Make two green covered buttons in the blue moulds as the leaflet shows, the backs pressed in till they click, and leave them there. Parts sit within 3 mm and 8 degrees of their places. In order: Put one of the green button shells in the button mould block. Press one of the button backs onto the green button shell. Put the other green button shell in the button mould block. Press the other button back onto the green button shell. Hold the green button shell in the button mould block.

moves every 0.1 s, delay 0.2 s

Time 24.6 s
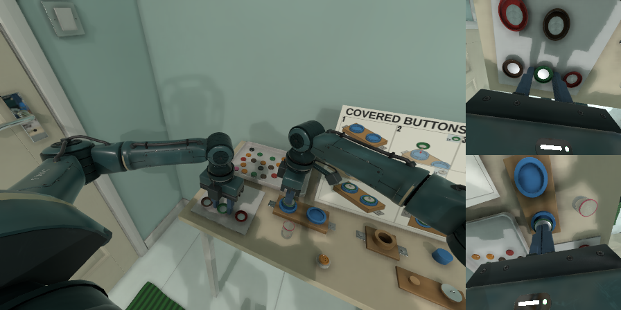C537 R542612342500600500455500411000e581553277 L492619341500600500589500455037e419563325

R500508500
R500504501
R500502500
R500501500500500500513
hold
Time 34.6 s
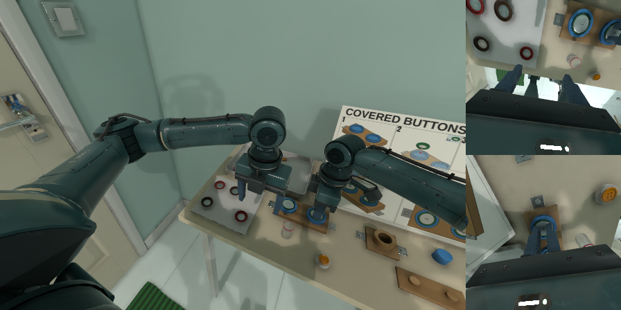C537 R561615332500600500456500410014e598556268 L516597327500600500589500454080e443555334

R501483499500500500540e504489499
R504470495500500500540e509484496
R508463490500500500540e514481492
R514462484500500500540e519482487
R518465481500500500540e521484484
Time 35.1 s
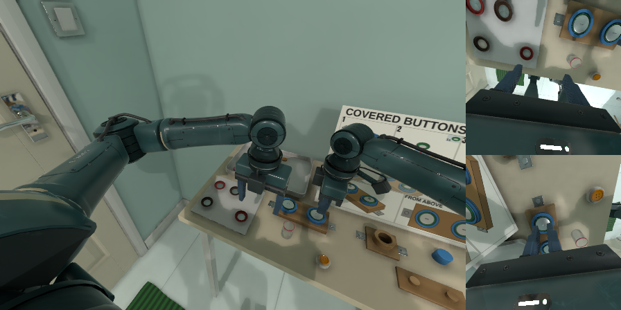C537 R562606330500600500456500410020e600552267 L516597327500600500589500454080e443555334

R516474482499500500540e518489484
R512484486499500500537e512492489
R506493492
R502498498
hold
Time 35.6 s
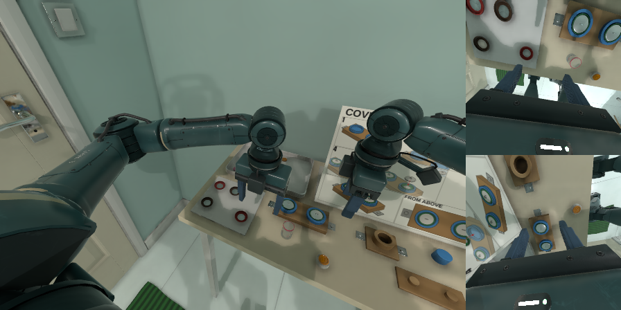C537 R569592322500600500455500410065e609544260 L516597327500600500589500454080e443555334

hold
hold
hold
hold
hold
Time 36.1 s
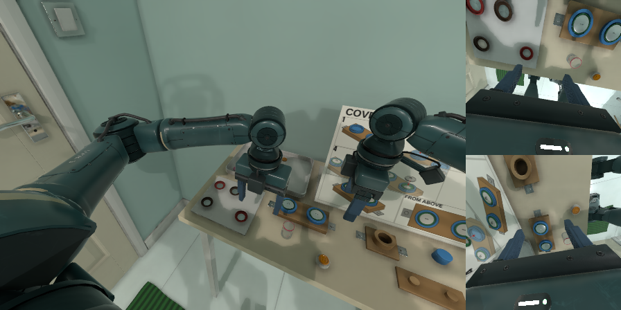C537 R569592322500600500456500410080e610544260 L516597327500600500589500454080e443555334

hold
hold
hold
hold
hold
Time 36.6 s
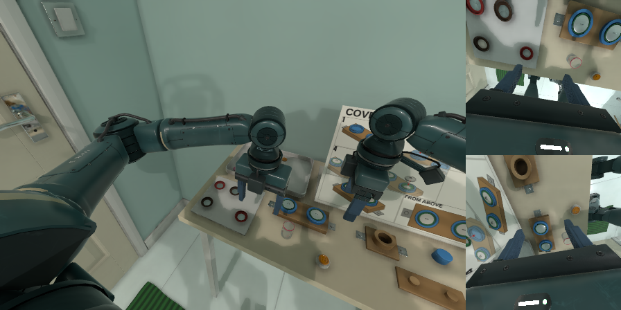C537 R569592322500600500456500410080e610544260 L516597327500600500589500454080e443555334

done
